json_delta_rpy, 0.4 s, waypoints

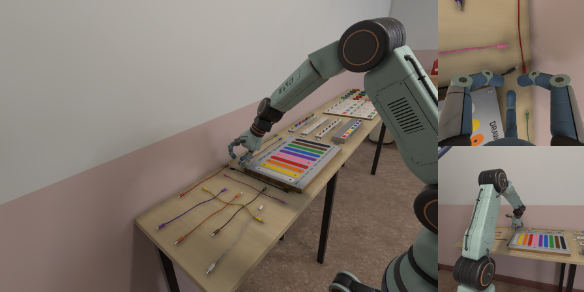R 583 -18 45, 46 23 -85, 77 -59 26, 25, tips 0 -21 133, 18 10 132, -18 11 133. Base. Camera 53 584 495, 66 -62 -42, -72 -69 -9

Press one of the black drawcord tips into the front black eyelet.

{"arm": {"position": {"x": 22.1, "y": 10.3, "z": -24.4}, "rotation": {"roll": 0.0, "pitch": -0.5, "yaw": -7.0}, "grip": 0.02, "thumb": {"thumb_x": 0.0, "thumb_y": 10.9, "thumb_z": -5.6}, "index": {"index_x": -13.8, "index_y": -7.6, "index_z": -8.5}, "middle": {"middle_x": 13.9, "middle_y": -8.1, "middle_z": -8.8}}, "base": {"forward": -0.1, "left": 0.1, "turn_left": 0.0}}
